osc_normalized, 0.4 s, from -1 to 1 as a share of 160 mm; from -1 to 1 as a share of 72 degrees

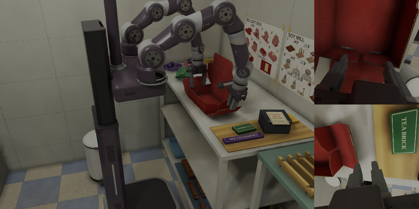R 458 -186 119, -1 30 -95, 2 -95 -30, 20. L 450 195 77, -1 -11 -99, -100 -1 1, 71. Base. Camera -214 -1230 768, 24 85 -47, 96 -29 -3

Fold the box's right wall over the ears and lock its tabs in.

[0.012, -0.024, -0.318, 0.059, -0.006, 0.000, 0.56, 0.000, -0.003, 0.001, 0.000, 0.000, 0.000, -0.51, 0.000, 0.000, 0.000]
